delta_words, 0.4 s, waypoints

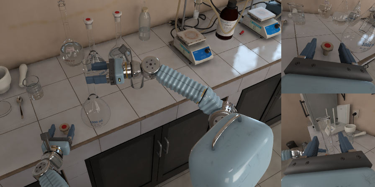R -184 664 744, -100 5 -8, -8 0 100, 60. L -311 887 660, 1 19 98, 100 0 -1, 68. Camera 939, 0 72 70, 100 0 0

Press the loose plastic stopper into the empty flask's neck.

R left 15 down 2 near 2 ccw 1 L right 1 down 7 away 17 tipaway 1
